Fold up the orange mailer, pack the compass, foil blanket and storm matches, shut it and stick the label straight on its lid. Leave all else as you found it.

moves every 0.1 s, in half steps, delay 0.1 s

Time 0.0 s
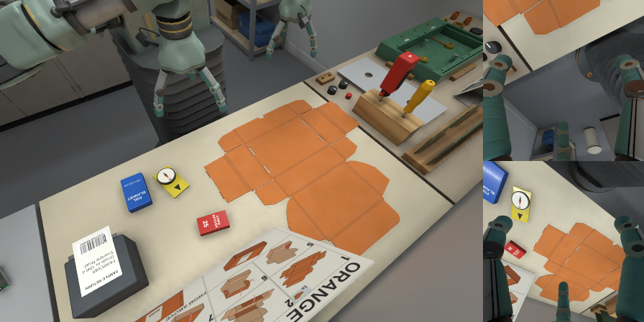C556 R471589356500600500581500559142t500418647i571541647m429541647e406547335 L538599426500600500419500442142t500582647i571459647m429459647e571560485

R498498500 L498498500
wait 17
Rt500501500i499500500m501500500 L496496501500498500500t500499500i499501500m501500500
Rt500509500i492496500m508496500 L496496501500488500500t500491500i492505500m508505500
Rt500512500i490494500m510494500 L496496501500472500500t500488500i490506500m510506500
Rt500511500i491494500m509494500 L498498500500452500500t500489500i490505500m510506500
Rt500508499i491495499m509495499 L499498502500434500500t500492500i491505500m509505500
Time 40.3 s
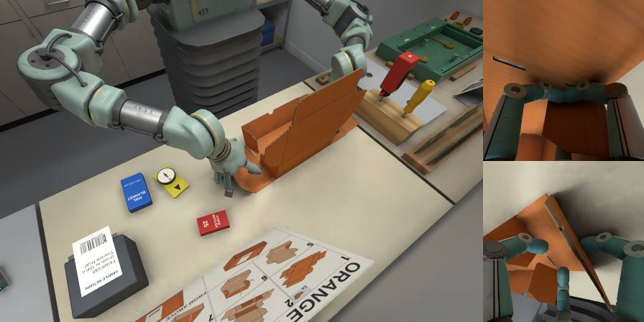C556 R501637336535591524414521546048t500469632i530517634m474515632e415567343 L561642367487597478599513499001t500508628i506498628m490493630e592591446

R508484527t500498501i503502502m497502502
R508462533i501501502
R509444537t500496505i502502505m496503505
R510432543t500496505i500501504m497502504
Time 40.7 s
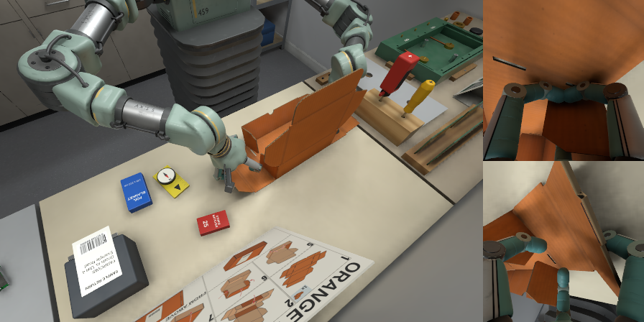C556 R501635339535591523414521547054t500467633i535519636m471516634e415566343 L561642367487597478599513499001t500508628i506498628m490493630e592591446

R519428547t500496506i500502506m496502506
R530424550t500497504i496500504
R545428553t500495505i496500505m496502505
R562432555i493499504m497502504
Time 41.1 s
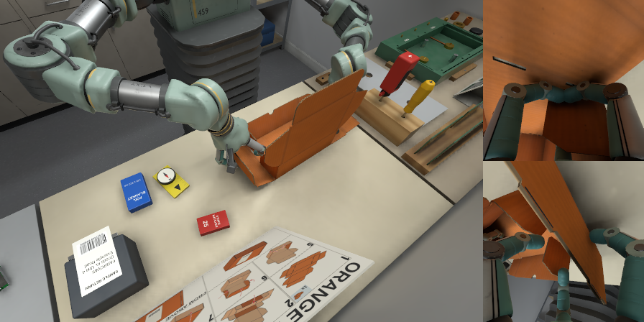C556 R504623347536591523415522547067t500462640i542523643m466519640e415559342 L561642367488597478599513499001t500508628i506498628m490493630e592591446

R570442553t500496504i493500504m497502504
R571454551i492500503
R566468544i492500502
R558478538t500499501i491498500m500500501
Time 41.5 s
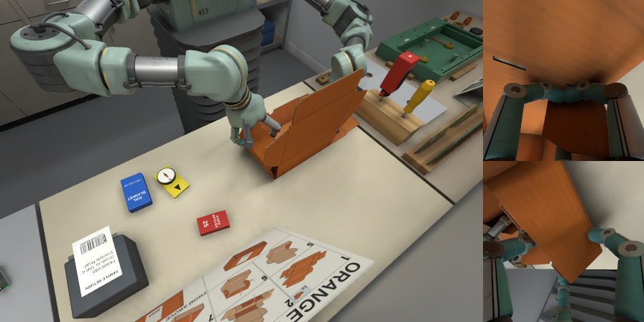C556 R515614355535591523414521547073t500458645i541524648m463522645e425554342 L561642367487597478599513499001t500508628i506498628m490493630e592591446

R549490534499496502500i491497499
R543502533494488508500i489494497
R535510527492486510500i489494497
Ri493495497
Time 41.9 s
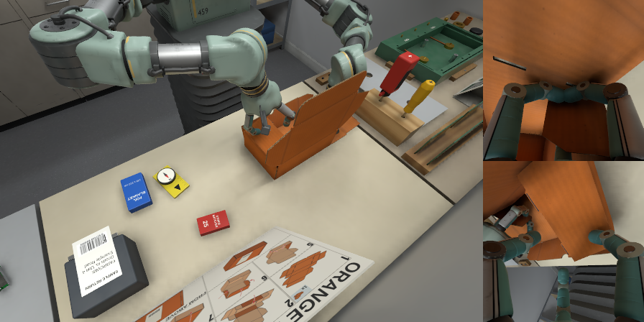C556 R521611360533592523413520545071t500457646i537524648m463522645e432552342 L561642367488597478599512499001t500508628i506498628m490493630e592591446

R510504506497494505500
R502502501i498498499
Ri500499500
Ri502499500
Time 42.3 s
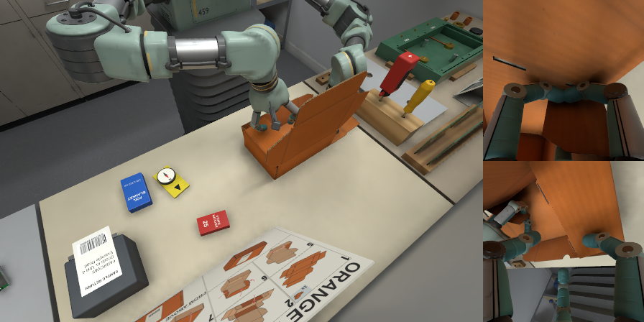C556 R523612362528594521410518540066t500457646i531520645m463522646e438551343 L561642367487597478599513499001t500508628i506498628m490493630e592591446

R502502501500494500500i503500501
R497506513493458506500i504500501
R491510523486416511500t500502498i504500500m501499499
R480512529479382515500t500505499i499498499m506497499
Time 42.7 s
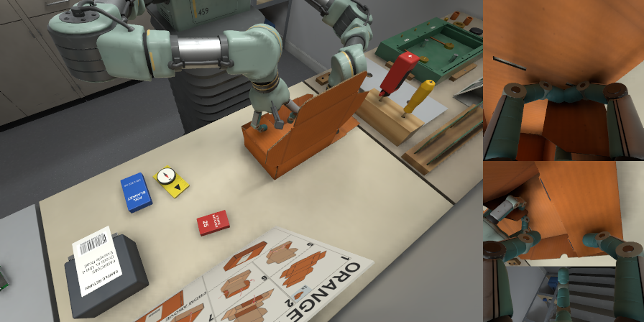C556 R523613364522595523404517522067t500457645i533519645m463521645e441549343 L561642367487597478599513499001t500508628i506498628m490493630e592591446

R469516528475366514500t500511498i491494497m513493497
R459516520471358509500t500518495i479488492m522487492
R453518511470354503500t500518494i478488490m522487490e528452516
R452516499472352496500t500516492i480489488m520488488
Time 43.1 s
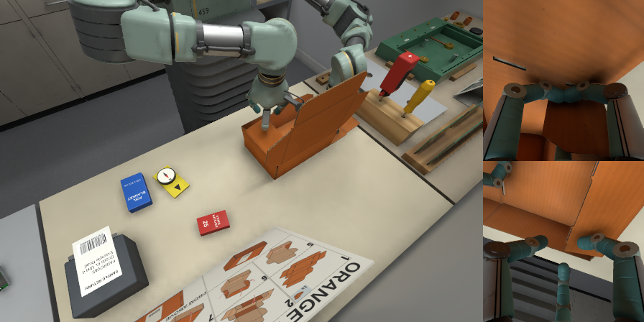C556 R517615367502599517411509456036t500471642i522512640m479512641e448544345 L561642367487597478599513499001t500508628i506498628m490493630e592591446

R453514491476352493500t500489501i508505494m492505494
R457510483481352490500t500485500i520511504m480512503
R462506478488352491500t500484502
R469502474494354493500t500494498i512507505
